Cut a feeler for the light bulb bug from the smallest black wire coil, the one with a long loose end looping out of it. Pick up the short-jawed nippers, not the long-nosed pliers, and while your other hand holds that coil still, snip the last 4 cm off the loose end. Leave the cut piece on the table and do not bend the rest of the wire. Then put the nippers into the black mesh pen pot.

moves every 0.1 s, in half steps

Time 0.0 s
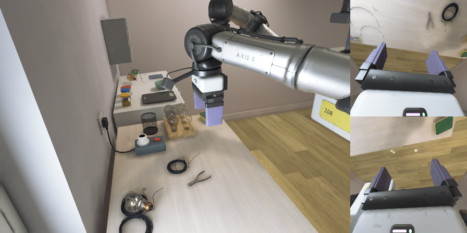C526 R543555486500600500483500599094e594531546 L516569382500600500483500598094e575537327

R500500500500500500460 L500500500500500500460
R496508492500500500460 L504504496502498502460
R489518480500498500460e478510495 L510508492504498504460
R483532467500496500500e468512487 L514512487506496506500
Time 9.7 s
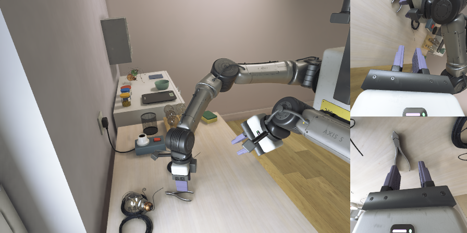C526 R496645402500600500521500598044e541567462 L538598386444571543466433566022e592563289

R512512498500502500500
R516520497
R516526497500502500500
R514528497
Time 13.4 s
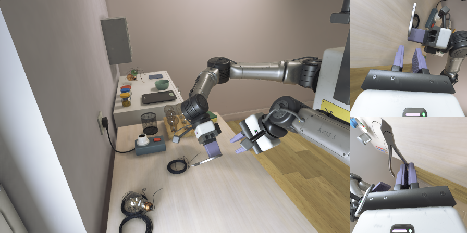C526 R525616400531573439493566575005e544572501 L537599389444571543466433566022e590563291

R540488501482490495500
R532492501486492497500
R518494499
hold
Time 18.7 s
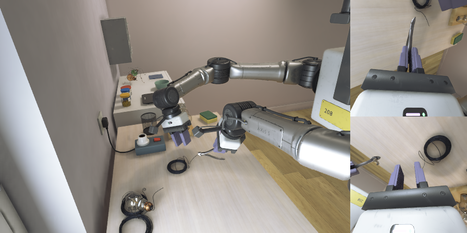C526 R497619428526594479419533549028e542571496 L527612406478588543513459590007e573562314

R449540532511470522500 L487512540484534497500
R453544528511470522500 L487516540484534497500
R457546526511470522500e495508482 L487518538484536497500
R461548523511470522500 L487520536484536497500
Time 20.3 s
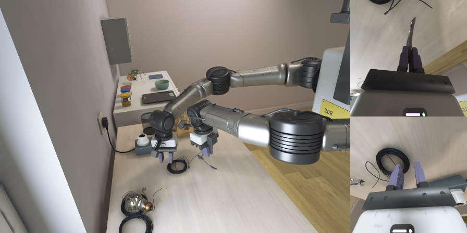C526 R480645438500600500401500512028e541580489 L520631427510599510575486564007e560572355

hold
hold
R502506498500498500500 L500502502
R504514496 L498506502
R504518496 L498510504
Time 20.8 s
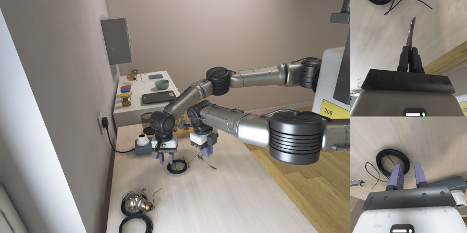C526 R480646438500600500401500511028e541581489 L520632427510599510575486565007e560573356

R502518498 L496512506
R502516500 L494514508500498500500
R504514500 L494516508
R506514500 L494514508
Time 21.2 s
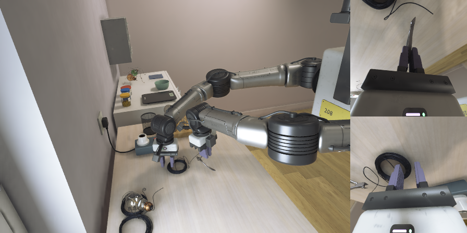C526 R481650437500600500401500511028e541583489 L519635429510599510574486565007e560575358

R506512500 L494510508
R502512500 L494506506
R500510500 L494504506
R500510500
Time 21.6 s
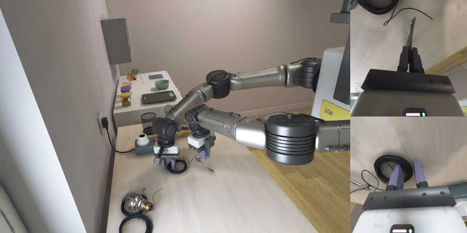C526 R481652437500600500401500511028e541585489 L517637430510599510574486565007e560577360

R500508500
hold
hold
hold
R500500500500500500497
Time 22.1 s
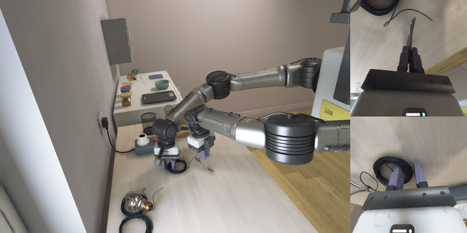C526 R481653437500600500401500511028e541585489 L517637431510599510574486565007e560577360

hold
hold
R500500500500500500497
hold
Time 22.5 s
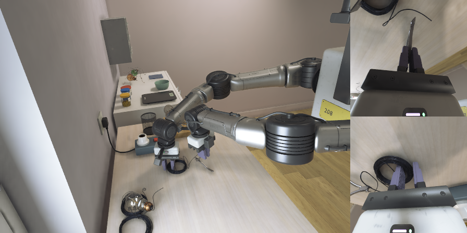C526 R481653437500600500401500511022e541585489 L517637431510599510574486565007e560577360

R500500500500500500497
hold
R500500500500500500497
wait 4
L494502500502504502500
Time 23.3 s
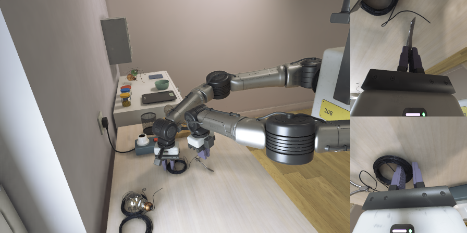C526 R481653437500600500401500511020e541585489 L517637431510599510574486565007e560577360

L488506502504506504500
L490510504506504506500
L494510506510500508500
L500512502516498513500
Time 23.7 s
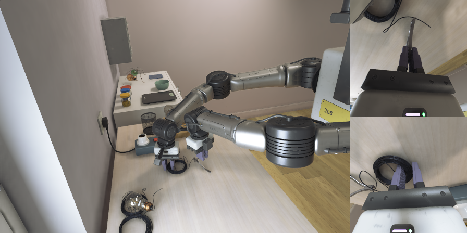C526 R481653438500600500401500511020e541585489 L515639431506599515577486563007e560578359

L504514498523496519500
L508516494527496521500e504506436
L508516494527496519500
L508516496523496517500
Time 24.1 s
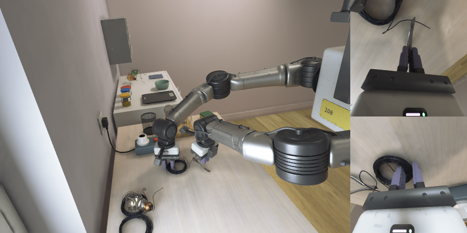C526 R481653437500600500401500511020e541585488 L516642431491594532577486562007e561580347

L508516498518496513500
L506512500510498508500
L502510502
L502512502
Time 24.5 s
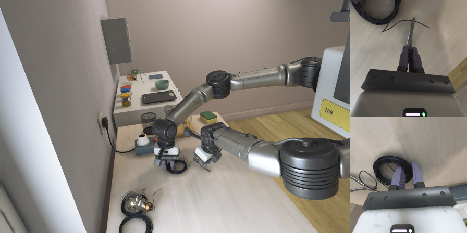C526 R481653437500600500401500511020e541585489 L517643430484590540577486563007e562582341

hold
hold
L504516500498500498500
L508520500
L510526498496500496500
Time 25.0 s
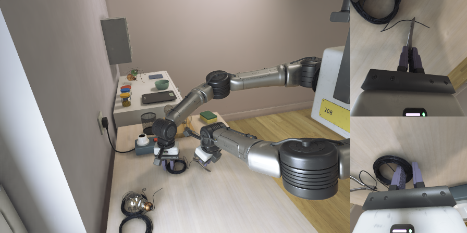C526 R481653437500600500401500511020e541585488 L517643430484590540577486563007e562582341

L512530498
L510528500
L512528500
L512530500
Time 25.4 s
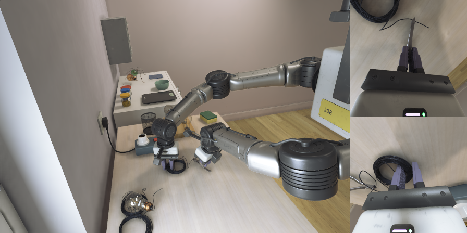C526 R481653437500600500401500511020e541585488 L517644430484590540577486563007e562583341

hold
hold
L514534499496502494500
L514536499
hold
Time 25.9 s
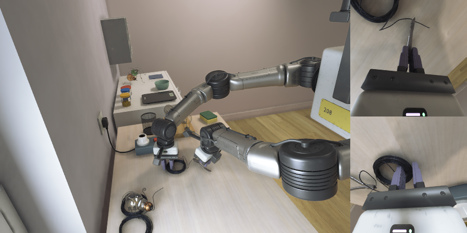C526 R480653437500600500401500511020e541585488 L517644430485590540577485562007e562583341

hold
L512526500496500496500
L508516500498500498500
L504506500500500500500
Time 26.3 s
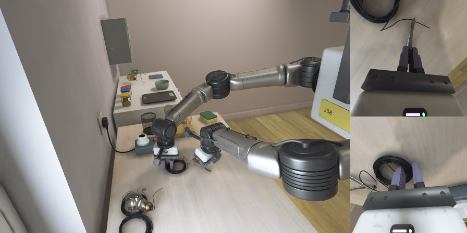C526 R481653437500600500401500511020e541585488 L517644430485590540577485562007e562583341

L500496502498500500500
L496492504490502492500
L492486504482504487500
L492484504479504483500
